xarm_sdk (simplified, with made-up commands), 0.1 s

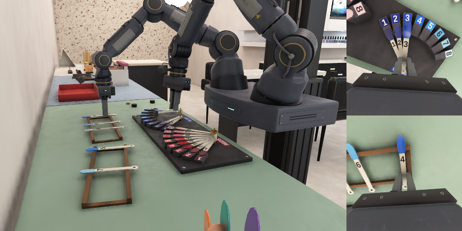R 569 -294 26, 0 0 -100, -5 -100 0, 12. L 323 -122 73, 12 4 -99, 34 -94 0, 12. Base. Camera 701 832 330, -35 -90 -27, -93 36 1
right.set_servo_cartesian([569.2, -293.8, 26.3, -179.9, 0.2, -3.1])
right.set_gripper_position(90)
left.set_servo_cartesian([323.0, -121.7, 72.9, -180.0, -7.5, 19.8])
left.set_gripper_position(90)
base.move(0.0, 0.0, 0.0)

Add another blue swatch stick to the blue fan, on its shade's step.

right.set_servo_cartesian([569.3, -294.0, 26.4, -179.9, 0.2, -3.1])
right.set_gripper_position(3)
left.set_servo_cartesian([322.6, -122.0, 69.7, -180.0, -7.4, 19.8])
left.set_gripper_position(0)
base.move(0.0, -0.1, 0.0)
